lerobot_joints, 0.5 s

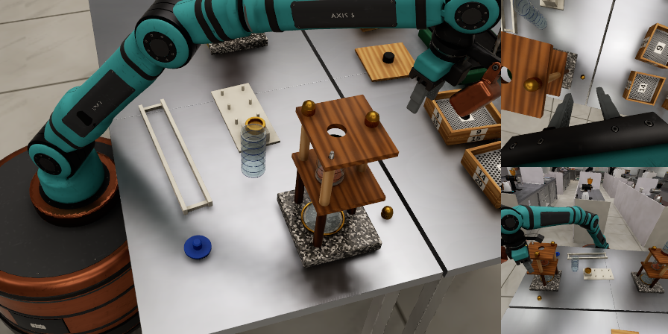R joints 55 35 41 4 111 30, 572 -714 328, -2 14 -99, 99 11 0, 44. Base. Camera -143 -1150 1008, 39 54 -75, 81 -59 0
{"j1.pos": 55.4, "j2.pos": 35.1, "j3.pos": 41.0, "j4.pos": 4.0, "j5.pos": 110.7, "j6.pos": 29.6, "grip.pos": 40, "forward.pos": 0.0, "left.pos": 0.0, "turn_left.pos": 0.0}

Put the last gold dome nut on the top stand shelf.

{"j1.pos": 54.3, "j2.pos": 37.6, "j3.pos": 41.6, "j4.pos": 0.9, "j5.pos": 110.6, "j6.pos": 5.2, "grip.pos": 40, "forward.pos": 0.0, "left.pos": -0.1, "turn_left.pos": 0.0}
